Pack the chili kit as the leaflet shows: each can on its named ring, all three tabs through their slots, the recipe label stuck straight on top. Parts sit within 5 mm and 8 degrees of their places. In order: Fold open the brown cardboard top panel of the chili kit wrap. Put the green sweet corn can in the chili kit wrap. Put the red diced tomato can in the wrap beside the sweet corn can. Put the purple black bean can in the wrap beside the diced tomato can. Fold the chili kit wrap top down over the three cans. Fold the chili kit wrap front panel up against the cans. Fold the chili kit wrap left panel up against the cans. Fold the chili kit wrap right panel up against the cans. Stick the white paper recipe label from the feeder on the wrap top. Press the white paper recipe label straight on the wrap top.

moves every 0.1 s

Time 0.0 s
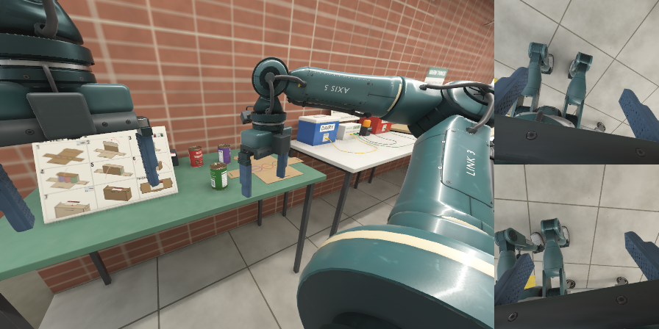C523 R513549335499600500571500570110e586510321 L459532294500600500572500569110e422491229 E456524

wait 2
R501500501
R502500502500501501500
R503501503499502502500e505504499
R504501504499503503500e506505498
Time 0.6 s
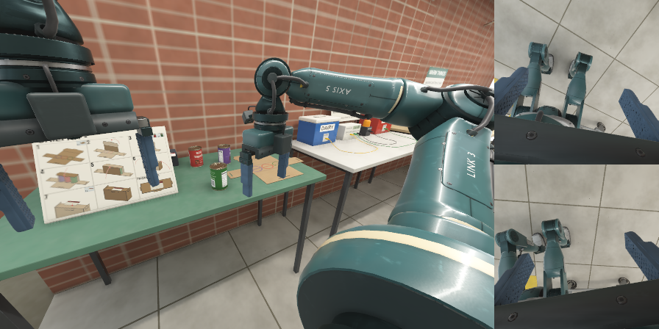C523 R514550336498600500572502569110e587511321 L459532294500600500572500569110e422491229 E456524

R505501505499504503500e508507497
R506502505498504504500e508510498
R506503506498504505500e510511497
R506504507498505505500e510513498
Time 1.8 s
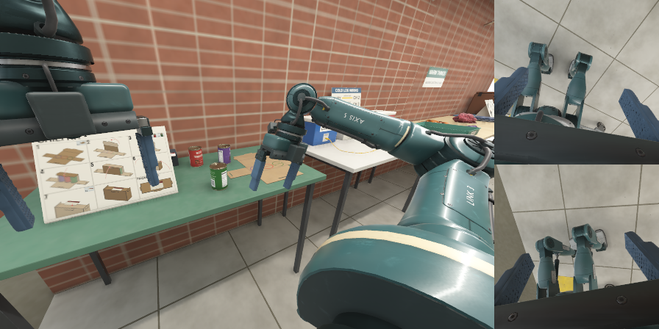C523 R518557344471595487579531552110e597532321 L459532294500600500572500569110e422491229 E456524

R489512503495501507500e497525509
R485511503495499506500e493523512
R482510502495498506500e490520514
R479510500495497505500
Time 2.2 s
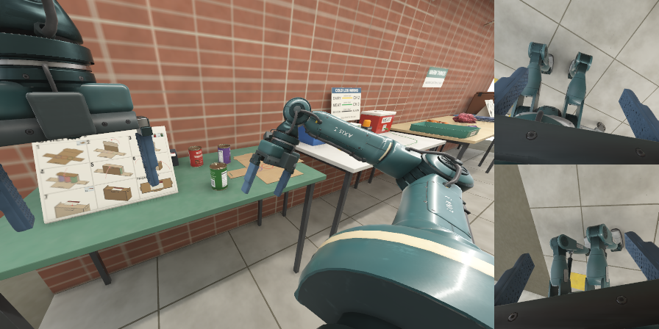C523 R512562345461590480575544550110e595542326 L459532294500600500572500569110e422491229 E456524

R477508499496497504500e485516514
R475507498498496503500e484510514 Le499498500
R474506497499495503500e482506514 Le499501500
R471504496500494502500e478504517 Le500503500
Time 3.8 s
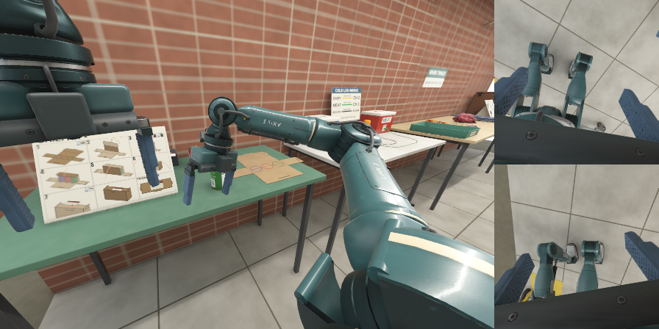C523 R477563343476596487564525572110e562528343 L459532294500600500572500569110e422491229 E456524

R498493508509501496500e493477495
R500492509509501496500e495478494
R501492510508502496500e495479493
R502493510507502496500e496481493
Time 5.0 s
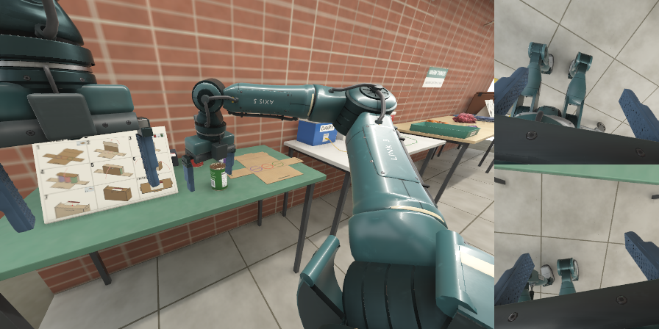C523 R479556352488598512571500571110e559510336 L459532294500600500572500569110e422491229 E456524

hold
R500498500 L500498500
R500493500e500493500 L500493500e501492499
R500485500e500484500 L500485500e501484499
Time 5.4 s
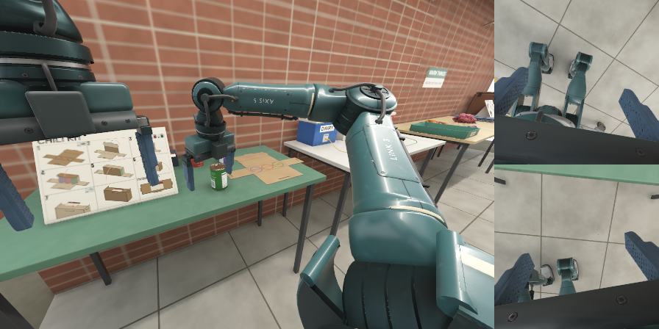C523 R479556352488598512571500571110e559510336 L459531294500600500572500569110e422491229 E456524

R500479500e500479500 L500479500e500479500
R500474500e500477499 L500474500e501478500
R500475500e500478499 L500475500e501478500
R500476500e500478500 L501476500e501479500
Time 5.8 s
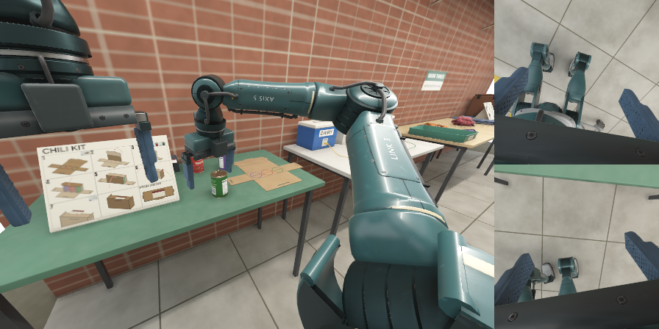C523 R479554352488598512571500571110e558510336 L459530294500600500572500569110e423491229 E456524

R500479500e500479500 L500479500e500479500
R500479500e500479500 L500479500e500479500
R500480500e500479500 L500480500e500479500
R500479500e500479500 L500480500e500479500
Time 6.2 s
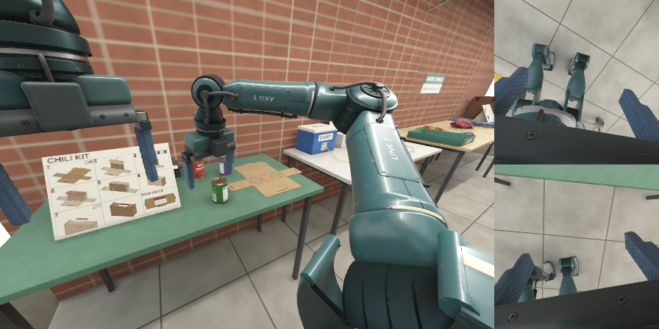C523 R479554352488598512571500571110e558509336 L459530294500600500572500569110e423490229 E456524

R500480500e500480500 L500481500e500480500
R500483500e500481501 L500483500e499481500
R500490500e501484501 L500489500e498484500
hold
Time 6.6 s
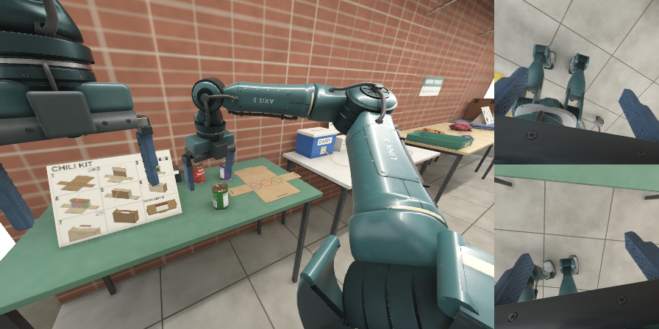C523 R479556352488598512571500571110e558510336 L459532294500600500572500569110e422491229 E456524

hold
hold
hold
hold
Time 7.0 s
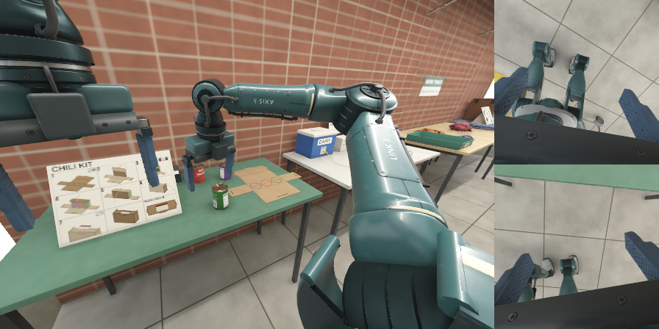C523 R479556352488598512571500571110e559510336 L459532294500600500572500569110e422491229 E456524

R488508506500500500478 L501516505504501499460
R475517512 L502534511509501498460
R466524516 L501545515511501498460
R463526517500499500500 L502549516512502498460e484512499
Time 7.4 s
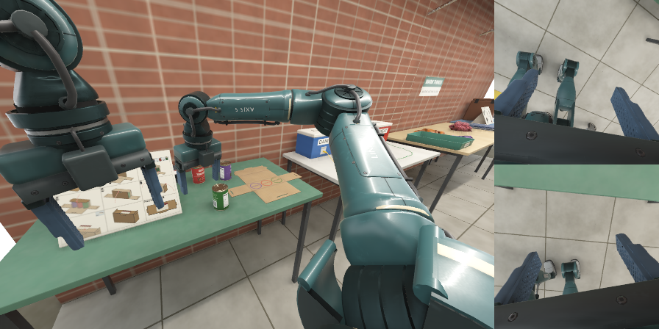C523 R468563357488599512571500570088e550510338 L460546299502599512573490568084e417494229 E456524

R462527518 L504550517513502497460e485513500
R461528519 L504551517514502497460e486514502
R461527518 L502551517514502498460
R461528518 L503552517514502498460
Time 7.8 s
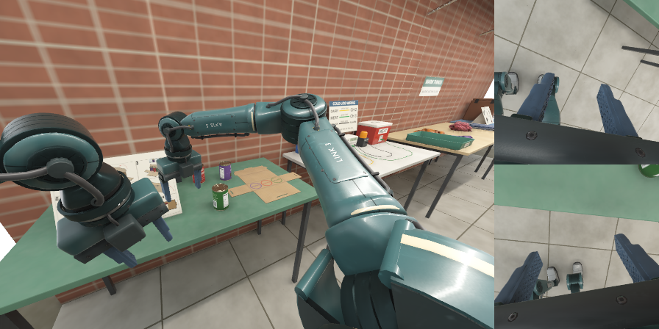C523 R451575365489599512571500571088e532514340 L461569306506595532574474562048e412500230 E456524

R461528519e456518499 L503551517514502497460
R462526518e457519496 L503548516513502497460
R469521514e465518495 L503540513511502498465
R476516511e473515494 L503531509509502498500
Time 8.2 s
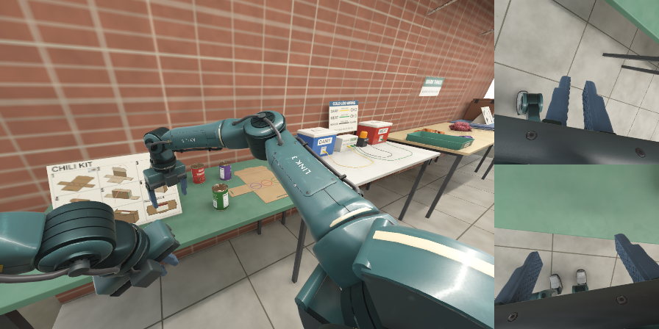C523 R437586372489599512571500571088e514522339 L462588312511587548575461554012e410507235 E456524

R487508507 L501517505
hold
R500500500500500501500
hold
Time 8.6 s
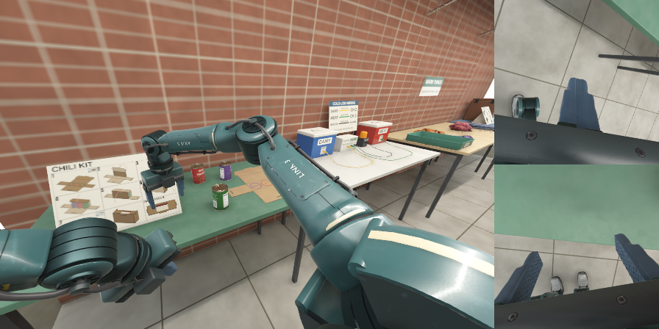C523 R434587373488599512571500571088e509525338 L462591313512586550575459552000e410508237 E456524

hold
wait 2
L499499501
hold
hold
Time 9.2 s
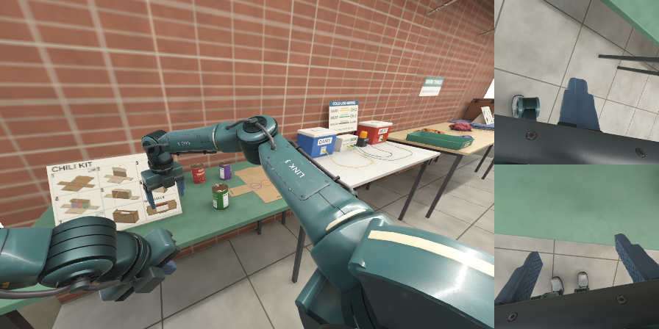C523 R434587373488598512571500571088e510525338 L462590313512586550575459552000e410508237 E456524

hold
B501499500
B503497499
B506494497
B509491496
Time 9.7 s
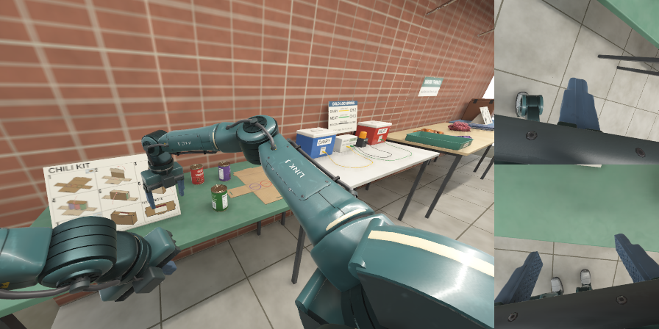C523 R434587373488598512571500571088e510525338 L462590313512586550575459552000e410508236 E456524

B513487495
B516484493
B519481492
B521478491
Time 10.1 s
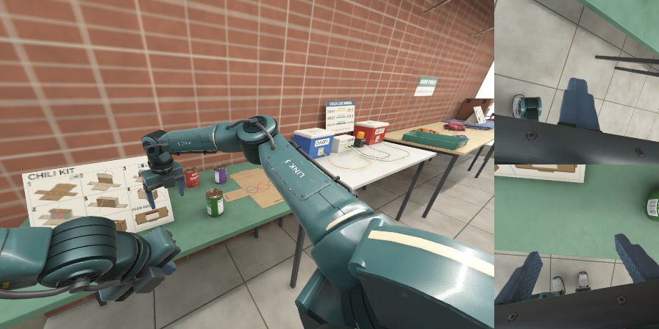C523 R434587373488598512571500571088e509525337 L462590313512586550575459552000e410508235 E456524

B524475490
B527472488
B529470487
B530468487
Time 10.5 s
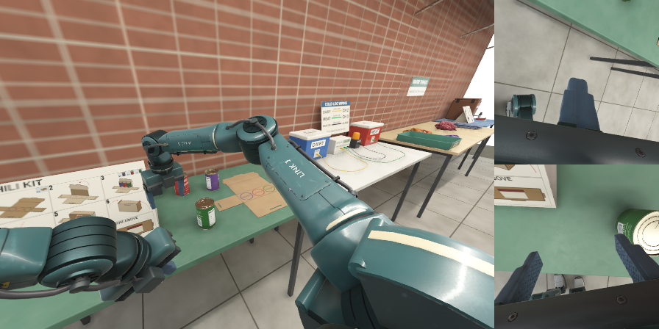C523 R435587373488598512571500571088e509525336 L462590313512586550575459552000e410508234 E456524

B532466486
B534465485
B536463484
B537462484
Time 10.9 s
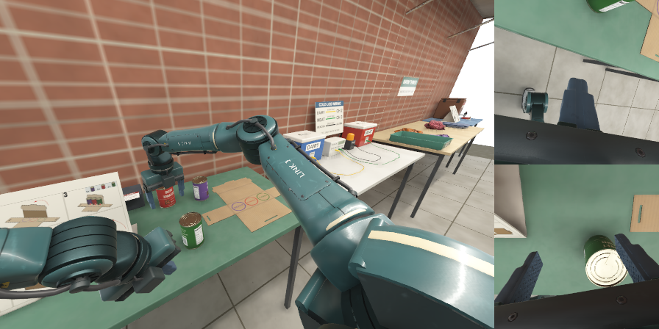C523 R435587373488598512571500571088e509525335 L462590313512586550575459552000e410508233 E456524

B538461484
B539460484
B539460484
B538460483
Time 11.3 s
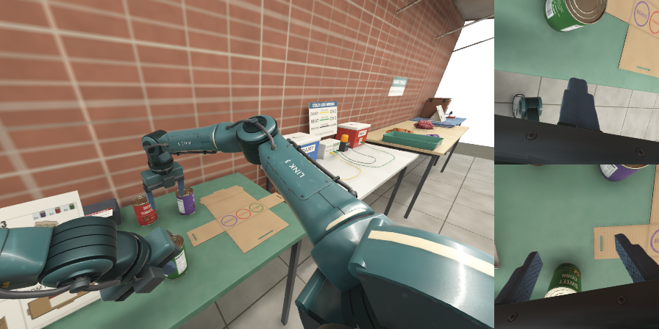C523 R435587373488599512571500571088e509525335 L462590313512586550575459552000e410508233 E456524

B538460483
B538460483
B537461484
B537462484
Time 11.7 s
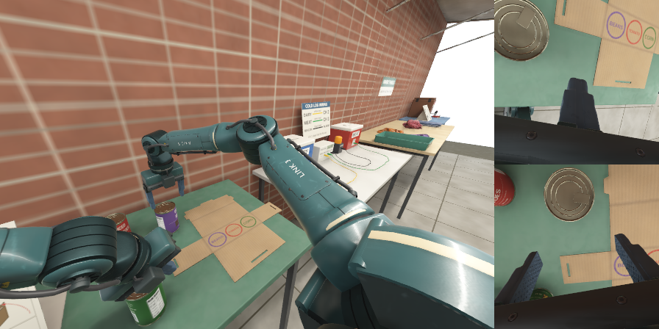C523 R435587373488599512571500571088e509525335 L462590313512586550575459552000e410508233 E456524

B535464485
B534465486
B532466486
B530469487
